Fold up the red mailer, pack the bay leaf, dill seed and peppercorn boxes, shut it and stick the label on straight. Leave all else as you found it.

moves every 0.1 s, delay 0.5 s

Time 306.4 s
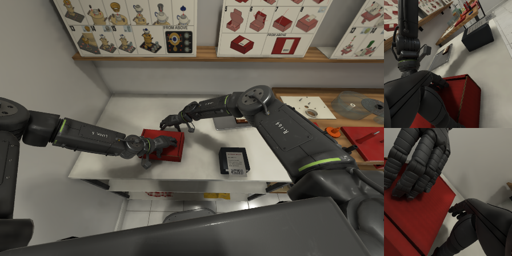C554 R471654357479597509402479500080t513489603i518589604m503589605r489590602l476588586e548571318 L471650323511599509422515439080t512507602i518419606m503410605r490410602l477413586e400555289 E492554

hold
Lt500499500
hold
Lm500499500
Lt500499500i500505501
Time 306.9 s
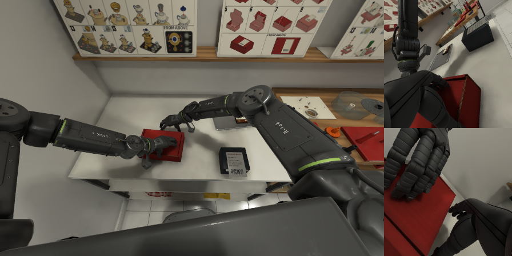C554 R471654357479597509402479500080t513489603i518589604m503589605r489590602l476588586e548571318 L471650324512599510422515440079t513507603i518420606m503411605r490410602l477413586e400555289 E492554

hold
hold
hold
Li500505501
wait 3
Lt501500501i500504501
hold
hold
Lt500502501i500503501
Lt499503500i500502500
Li500501500
L500502499499500501500i500500499m500501500
Li500497499
Rt500501501i500499501m500499500r500499500l500499501 L500502499t500496501m500502500r500501500l500501501
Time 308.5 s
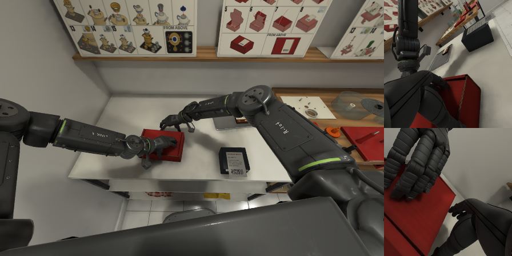C554 R471654357479597509402479500080t513489603i518589604m503589605r489590602l476588586e548571318 L471650324512599509422515440080t514508604i517420607m503410605r490410602l477413586e400555289 E492554

R501498500t500506501i500493501m500493500r500493500l500495503 L500500499t500489501i500500499m500507500r500507500l500505503
R501496502t500512501i500488501m500488500r500488500l501491504 L499498498t500484501i501505499m500513500r500512500l500509505
R503490504t500512501i500489500m500488500r500489500l501491504 L496490497501502499500t500489500r500511500l500509504
R505483506m500488500r500489500l500492503 L493480496503504496500t499502500m500513500r500511500l500510503
R512469505t500505500i500493499m500488500r500489500l500492502e516478505 L494468496507505491500i500507499m500512500r500511500l500509502
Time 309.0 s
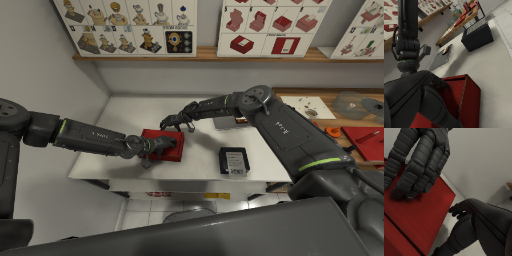C554 R471654357479597509402479500080t513490603i518589604m503589605r489590602l476588586e548571318 L471650324512599509422515440080t513510603i517420607m503410605r490410602l477413586e400555289 E492554

R521454504500502500500t500502499i500489500m500488500r500489500l500488501e529465506 L496458497512504485500i500509499m500512500r500511500l500507501
R537449499500507501500t500503498i500488500m500488500r500488500l500486501e547457504 L506458500516495484500i500510500m500510500r500510500l500506500
R552452493500514502500t500508499i500488500m500488500r500488500l500487500 L519463504518484486500i500504500m500505500r500505500l500504500
R568462487499522503500t500511500i500488500m500492500r500489500l500493500 L534471508518472488500t500496501m500501500r500503500l500504500
